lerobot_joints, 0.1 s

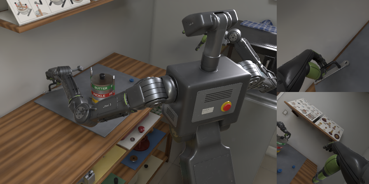R joints 27 56 3 125 88 -52 -6, 461 -203 343, 50 50 -71, 50 50 71, 96, tips 15 -13 123, 21 105 124, 4 106 125, -13 107 121, -27 101 104. L joints 37 44 -12 70 34 -48 11, 644 511 99, 33 9 -94, -91 -24 -34, 5, tips 15 -37 123, 24 -57 125, 6 -57 124, -10 -41 57, -22 -41 51. Torso joints 441. Base. Camera -716 611 933, 76 -33 -56, -37 -93 5
{"right_j1.pos": 26.8, "right_j2.pos": 55.6, "right_j3.pos": 2.8, "right_j4.pos": 125.2, "right_j5.pos": 87.5, "right_j6.pos": -51.6, "right_j7.pos": -6.2, "right_grip.pos": 100, "right_thumb_x.pos": 14.9, "right_thumb_y.pos": -12.5, "right_thumb_z.pos": 122.9, "right_index_x.pos": 20.8, "right_index_y.pos": 105.5, "right_index_z.pos": 124.3, "right_middle_x.pos": 4.0, "right_middle_y.pos": 106.4, "right_middle_z.pos": 125.1, "right_ring_x.pos": -12.7, "right_ring_y.pos": 107.3, "right_ring_z.pos": 121.4, "right_little_x.pos": -27.2, "right_little_y.pos": 101.5, "right_little_z.pos": 103.7, "left_j1.pos": 37.3, "left_j2.pos": 44.4, "left_j3.pos": -11.9, "left_j4.pos": 69.6, "left_j5.pos": 34.0, "left_j6.pos": -48.0, "left_j7.pos": 11.1, "left_grip.pos": 5, "left_thumb_x.pos": 15.1, "left_thumb_y.pos": -37.1, "left_thumb_z.pos": 123.4, "left_index_x.pos": 23.8, "left_index_y.pos": -57.2, "left_index_z.pos": 125.0, "left_middle_x.pos": 5.6, "left_middle_y.pos": -57.3, "left_middle_z.pos": 124.2, "left_ring_x.pos": -9.8, "left_ring_y.pos": -41.3, "left_ring_z.pos": 56.8, "left_little_x.pos": -21.7, "left_little_y.pos": -41.5, "left_little_z.pos": 51.4, "t1.pos": 441.2, "forward.pos": 0.0, "left.pos": 0.0, "turn_left.pos": 0.0}

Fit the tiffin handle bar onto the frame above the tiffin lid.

{"right_j1.pos": 26.7, "right_j2.pos": 55.7, "right_j3.pos": 2.9, "right_j4.pos": 125.2, "right_j5.pos": 87.5, "right_j6.pos": -51.6, "right_j7.pos": -6.1, "right_grip.pos": 100, "right_thumb_x.pos": 14.9, "right_thumb_y.pos": -12.7, "right_thumb_z.pos": 123.1, "right_index_x.pos": 21.3, "right_index_y.pos": 105.0, "right_index_z.pos": 124.7, "right_middle_x.pos": 4.0, "right_middle_y.pos": 106.9, "right_middle_z.pos": 125.1, "right_ring_x.pos": -12.8, "right_ring_y.pos": 107.2, "right_ring_z.pos": 121.4, "right_little_x.pos": -28.0, "right_little_y.pos": 104.5, "right_little_z.pos": 101.9, "left_j1.pos": 37.2, "left_j2.pos": 47.6, "left_j3.pos": -11.2, "left_j4.pos": 72.7, "left_j5.pos": 40.5, "left_j6.pos": -50.5, "left_j7.pos": 7.0, "left_grip.pos": 0, "left_thumb_x.pos": 16.2, "left_thumb_y.pos": -51.1, "left_thumb_z.pos": 118.3, "left_index_x.pos": 22.3, "left_index_y.pos": -50.0, "left_index_z.pos": 121.9, "left_middle_x.pos": 5.4, "left_middle_y.pos": -50.9, "left_middle_z.pos": 121.3, "left_ring_x.pos": -10.6, "left_ring_y.pos": -42.0, "left_ring_z.pos": 56.5, "left_little_x.pos": -21.4, "left_little_y.pos": -41.7, "left_little_z.pos": 51.0, "t1.pos": 441.2, "forward.pos": 0.0, "left.pos": 0.0, "turn_left.pos": 0.0}
